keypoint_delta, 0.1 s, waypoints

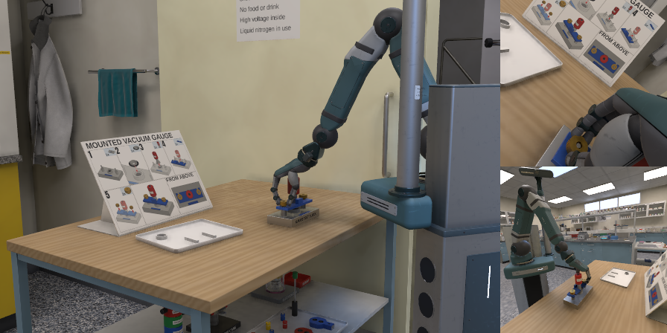R 101 380 1647, -8 99 -10, -83 -1 56, 17, tips 15 31 123, 24 62 126, 7 63 124. Base. Camera 455, 0 16 99, 100 1 0

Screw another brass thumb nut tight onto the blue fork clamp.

R505502506479497498505498484t510529487i497484494m498488495 B500500500
